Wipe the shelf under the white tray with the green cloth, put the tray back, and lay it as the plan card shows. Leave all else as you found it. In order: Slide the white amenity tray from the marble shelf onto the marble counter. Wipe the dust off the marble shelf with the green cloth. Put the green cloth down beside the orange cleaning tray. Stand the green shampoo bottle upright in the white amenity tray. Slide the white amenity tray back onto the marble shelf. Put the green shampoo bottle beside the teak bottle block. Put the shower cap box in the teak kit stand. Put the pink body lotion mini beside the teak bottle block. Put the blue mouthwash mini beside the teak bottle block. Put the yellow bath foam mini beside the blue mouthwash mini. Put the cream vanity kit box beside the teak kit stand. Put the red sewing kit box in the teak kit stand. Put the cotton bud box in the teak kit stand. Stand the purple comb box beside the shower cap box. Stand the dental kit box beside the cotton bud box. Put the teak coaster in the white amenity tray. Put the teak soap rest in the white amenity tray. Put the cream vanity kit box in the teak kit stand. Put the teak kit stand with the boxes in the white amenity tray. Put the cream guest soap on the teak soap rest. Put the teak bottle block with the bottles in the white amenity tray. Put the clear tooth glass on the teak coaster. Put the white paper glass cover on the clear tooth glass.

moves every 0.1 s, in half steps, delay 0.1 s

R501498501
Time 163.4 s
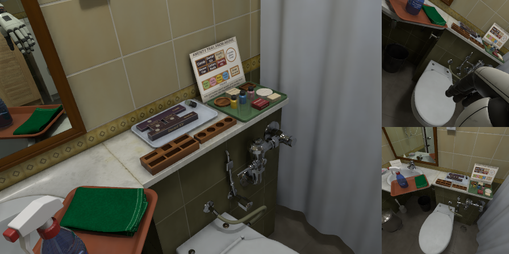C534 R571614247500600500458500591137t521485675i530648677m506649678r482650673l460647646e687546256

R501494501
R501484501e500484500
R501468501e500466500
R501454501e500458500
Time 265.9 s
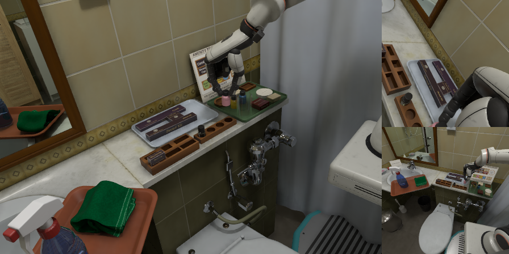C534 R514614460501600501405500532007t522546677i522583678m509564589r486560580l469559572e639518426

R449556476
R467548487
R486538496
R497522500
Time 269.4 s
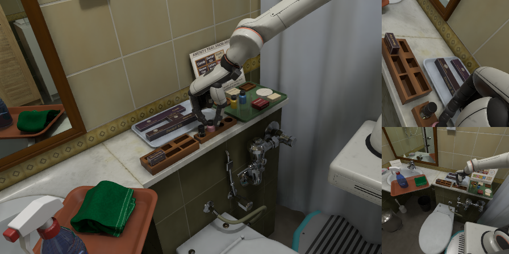C534 R504632455503600499405503531009t521544677i522584679m509564590r486560580l469559572e624520429

Rt500498500i500502500
Rt500498500i500502500
Rt500495500i499507500m500499502r500500502l500499502
Rt500494500i499510500m500501505r500499502
Rt500496500m500500507r500498508l501497507
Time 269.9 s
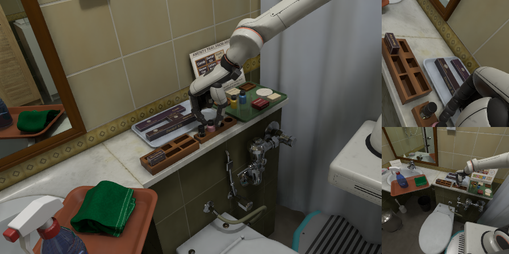C534 R504632455503600499405503531015t521540677i522589679m509564591r486560581l469559573e624520429

Rt500499500i499504500m500495508r500498506l501498504
Rm499498509l502497505
Rm499500507r500500503l501498504
R501496501m499502505
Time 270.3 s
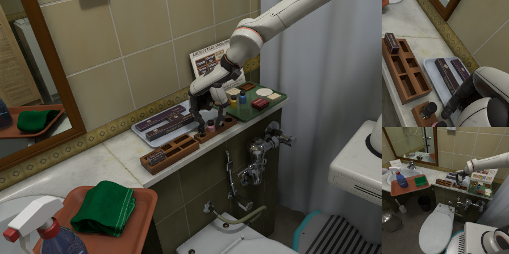C534 R504632455503600499405503531020t521538677i521596679m509562603r486557588l470555580e624520429

R501480501m500500503r500500503l500500502
R504460502r499500503l500501502
R509440510500498500500r499500503
R519432524500496500500r500500503l500501502
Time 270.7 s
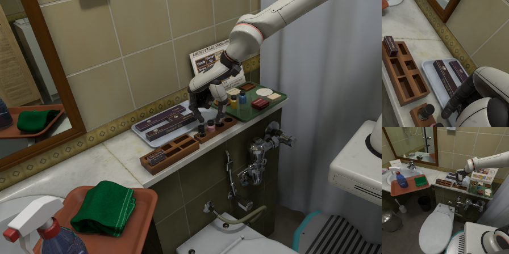C534 R505625456503600499405503531019t521538677i521596679m509561605r486557592l470555583e628519429

R537442547500494500500
R553456568500492500500
R562472581499490501500
R565484584500488503500
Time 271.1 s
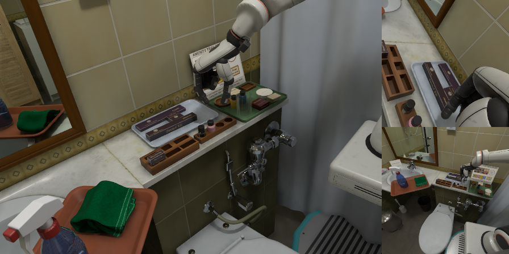C534 R514615470502600499403502525019t521538677i521596679m509561605r486557594l469556584e636518427

R566496586501490501500
R566502586501490499500
R563510586501490499500
R562518581500490500500
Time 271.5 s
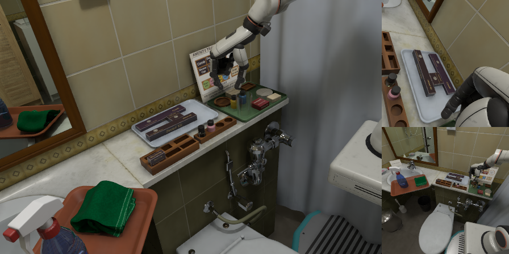C534 R528615488500600500401500517019t521538677i521596679m509561605r486557594l470556584e638518427

R556530571500490500500
R542536556501492499500
R527540533
R513536515501498499500
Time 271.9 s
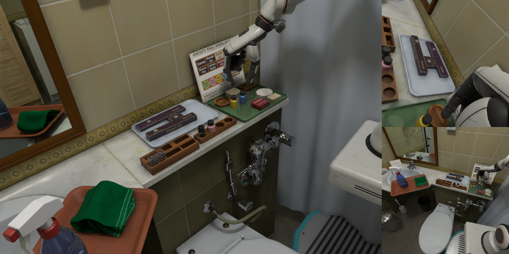C534 R536621500500600499401500512019t521538677i521596679m509561605r486557594l470556584e634519432

R505522503
hold
hold
hold
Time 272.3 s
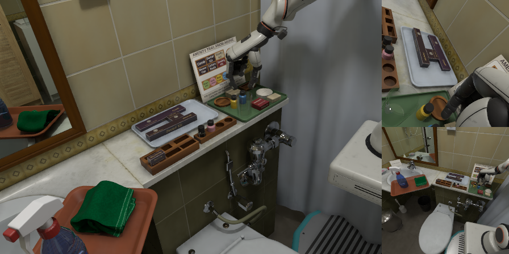C534 R537626501500600500401500511019t521538677i521596679m509561605r486557594l470556585e634519433

hold
hold
R499498499
hold
hold
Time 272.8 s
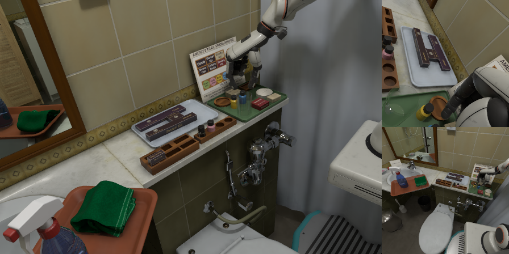C534 R537625501500600500401500511019t521538677i521596679m509561605r486557594l470556585e634519433

hold
R503514500501498501500
R503530500
R503534500501498499500
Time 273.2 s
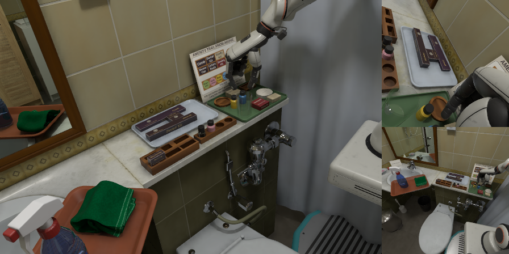C534 R537628501500600500401500510019t521538677i521596679m509561605r486557594l470556585e633519434

R503526500
R503514500
hold
hold
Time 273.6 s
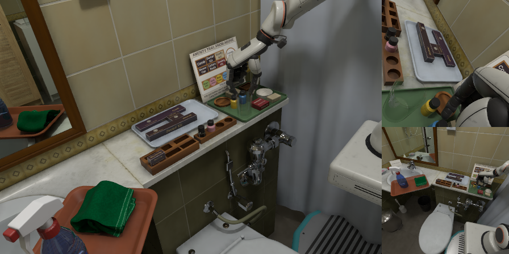C534 R537632501500600501400500510019t521538677i521596679m509561605r486557594l470556585e631519435

Rt500503500i500495500
Rt500506500i501493500
Ri501492500
Rt500505500i501492500
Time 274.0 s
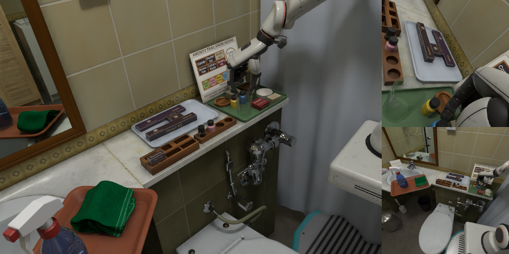C534 R537632501500600501400500510010t521544677i522588679m509561605r486557594l470556585e631519435

Rt500505500i500493500
Rt500505500i501492499
Rt500502499i500495498
Rt500506498i501492497m500500498r500500498l501500498
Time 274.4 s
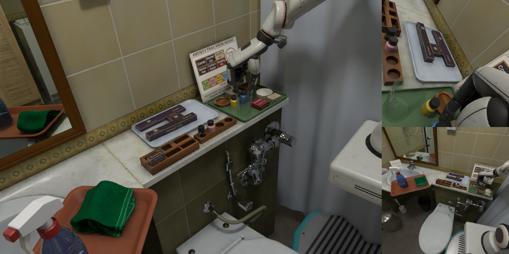C534 R537632501500600501400500510007t521545677i522584679m509562605r486557594l470556585e631519435

Rt501511496i502489496m500499495r500500496l501501496
Rt501513496i502489496r500500496
Ri502488497m500500495r500500496l501501496
R501496499m500500495r500500496l501501497
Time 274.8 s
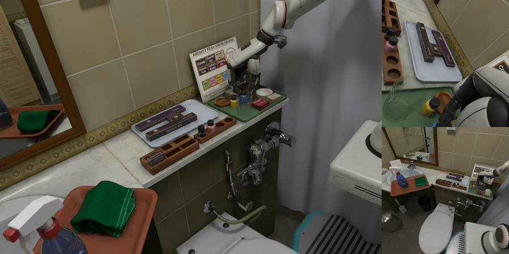C534 R537632501500600501400500510005t522546676i523583678m509561600r486557589l470557580e631519435

R500480500t501511497r500500496l500501497
R500462500m500500496r500501496l500500497
R499442496m500500496r499501496l500501497
R496432487
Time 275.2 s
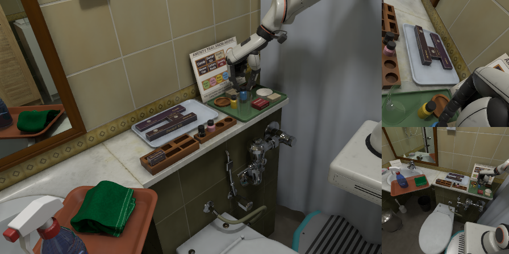C534 R537625501500600501400500510005t522546676i523583679m509562595r486558584l470558576e634519433

R487424471i502488496m500500496r499501496l500501497
R477426453
R468438437m500501497r500502497l500501498
R462458424
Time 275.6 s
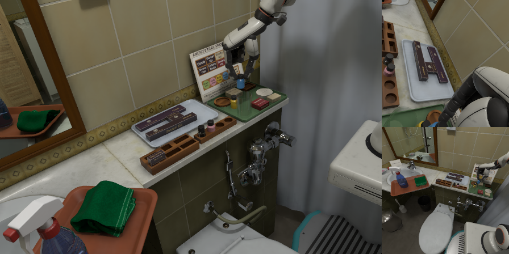C534 R532610491500600501400500510005t522546676i523583679m509562591r486559580l469559573e640518426

R459482418m500502498r500502499
R458506417
R463536426
R471556440
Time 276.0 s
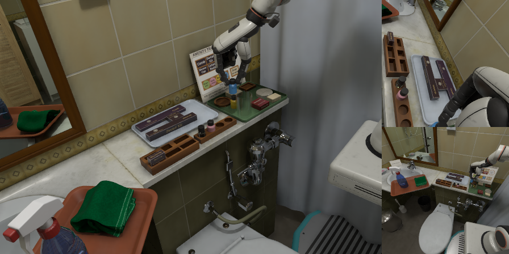C534 R523611474501600502400501510006t522546676i523583679m509564589r486561580l469560572e642518424

R481566461
R490562477
R498556489
R500542497
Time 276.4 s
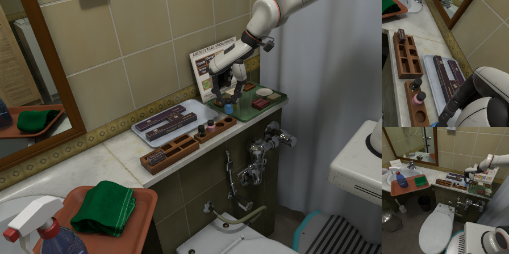C534 R520624468501600501400501509006t522546676i523583679m509564589r486561580l469560572e638518427

R501522501
hold
hold
hold
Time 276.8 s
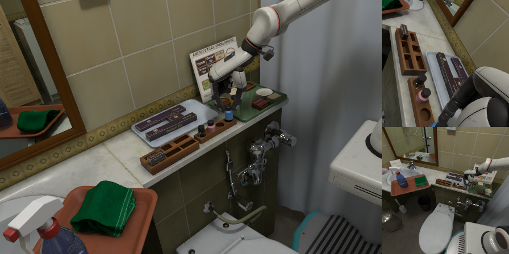C534 R520627468500600501400500510006t522546676i523583679m509564589r486561580l469560572e637518427

hold
R501500501
R500504503
R500506503
R501508501
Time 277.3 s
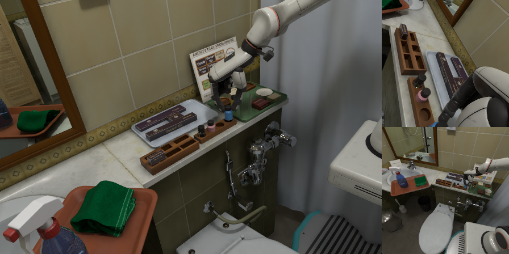C534 R520628468500600501400500510006t522546676i523583679m509564589r486561580l469560572e636518428

R503510500
R500510500
R500510500
R501510501
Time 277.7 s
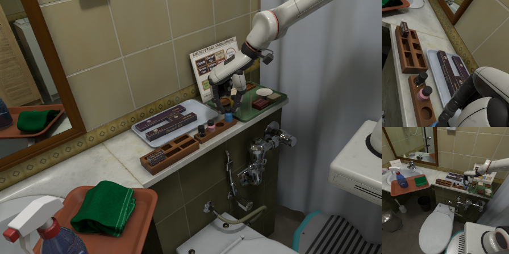C534 R520631468500600501400500510006t522546676i523583679m509564589r486561580l469560572e635518428

R503510500
R503508500
R501506499
hold
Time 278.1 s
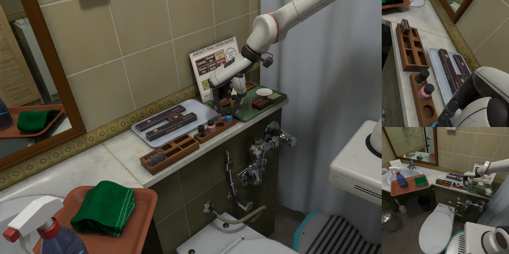C534 R520633468500600501400500510006t522546676i523583679m509564589r486561580l469560572e634518429

hold
R503500500
hold
Rt501505499i501494498
Rt500499500i500499500
Ri500501500
Rt500498500i500501500
Rt500498500i500502500
Rt500497500i499503500
Rt500492500i499511499m500499506r500500504l501497503
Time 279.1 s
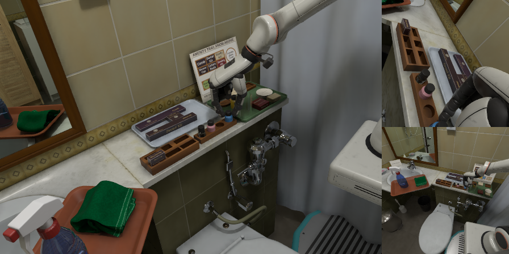C534 R520633468500600501400500510011t521543676i523586679m509564589r486561580l469560572e634518429

Rt500494500i499509499r500498505l500498504
Rt500498500m500498511r500497510l501497508
Ri499501500m499500506l500499505
R501488501m499502505r500500505
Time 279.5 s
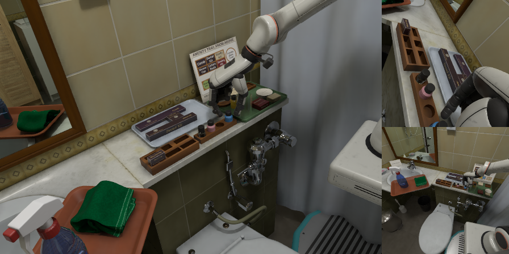C534 R520633468500600501400500510020t521538676i522596678m509562599r486557589l469556580e634518429

R501472501m500500503r500500503l501500502
R503452503m500500503r500500503l501500502
R505436509499500499500m500500503l501500502
R510432529i500499500m500500503l500500502
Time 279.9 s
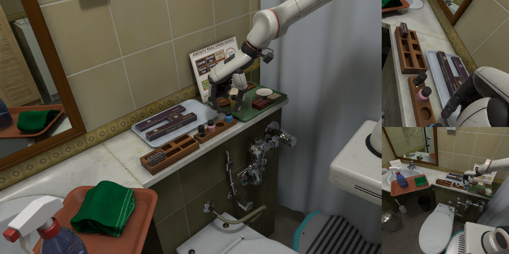C534 R520626468500600501400500510020t521538676i521596678m509562602r486558593l470556582e638518427

R520444558l500500502
R530466581
R532490590499502501500m500500501
R528514582
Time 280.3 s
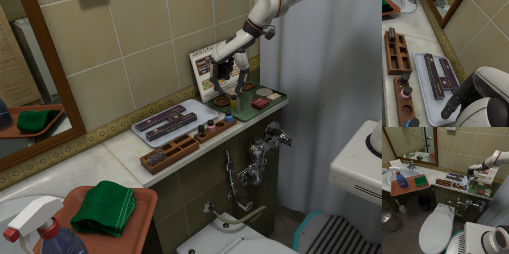C534 R524616482500600500400500510019t521538676i522595678m509562605r486558593l469556584e637518428

R523534565l501499501
R516542542
R509542522501502499500
R504530507
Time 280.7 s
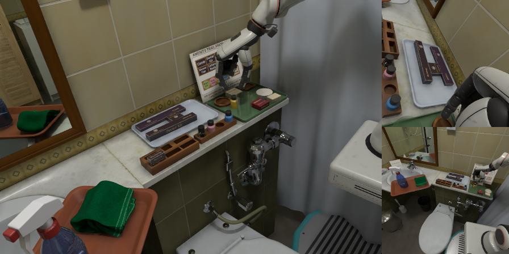C534 R528623494500600499401500511019t521538676i522595678m509562605r486558593l470555585e632519433

hold
hold
R501498499
hold
